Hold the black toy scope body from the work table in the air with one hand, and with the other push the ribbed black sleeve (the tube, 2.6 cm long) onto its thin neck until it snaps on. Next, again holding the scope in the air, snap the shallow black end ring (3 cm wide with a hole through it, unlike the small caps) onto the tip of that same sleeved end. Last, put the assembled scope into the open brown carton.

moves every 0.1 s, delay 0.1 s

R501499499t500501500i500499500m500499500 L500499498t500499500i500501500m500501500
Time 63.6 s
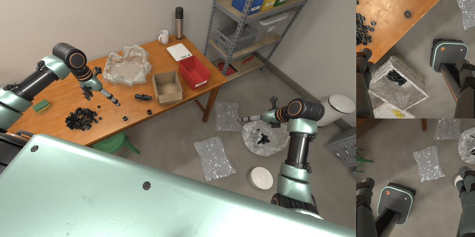C561 R592649332487593535599512504126t500425646i512574647m488574647e580623239 L411635354500600500596500471126t500575645i512426647m488426647e373579284 E516561

Rt500509500i500491500m500491500 L502498506501505501500t500491500i500509500m500509500
Rt500512500i500488500m500488500 L506496517503512503500t500488500i500512500m500512500
Rt500511500i500489500m500489500 L510494526504517505500t500489500i500511500m500511500
Rt500508499i500490499m500490499 L511493528504519506500t500492500i500511500m500511500
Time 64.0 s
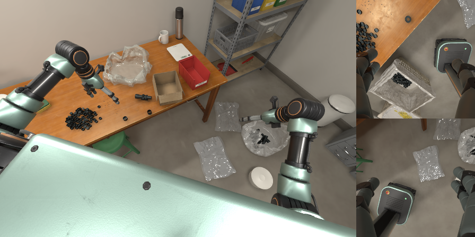C561 R592649332488593535599512504112t500435646i512563647m488563647e580623239 L413634359498600502592503461112t500565646i512436647m488436647e378586286 E516561

Rt500507500i500489500m500489500 L512494528504519506500t500493500i500511500m500511500
Rt500506500i500489500m500489500 L511494527505519506500t500494500i500511500m500511500
Rt500506500i500488500m500488500 L510494527505519506500t500494500i500511500m500511500
Rt500507500i500489500m500489500 L509494527505519506500t500494500i500511500m500511500
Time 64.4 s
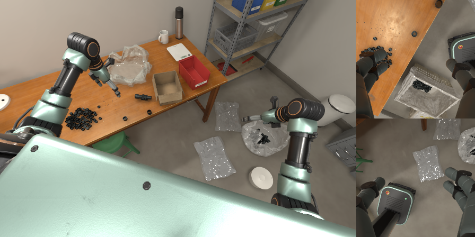C561 R592649332487593535599512504091t500443646i512551647m488551647e580623239 L417632371492599510577512438091t500557646i512449647m488449647e393599293 E516561

Rt500508500i500489500m500489500 L510494527505519506500t500493500i500511500m500511500
Rt500508500i500489500m500489500 L510494527505519505500t500492500i500511500m500511500
Rt500509500i500495500m500495500 L510494528505519505500t500491500i500512500m500512500
Rt500509500i500495500m500495500 L510494528505519506500t500491500i500505500m500505500
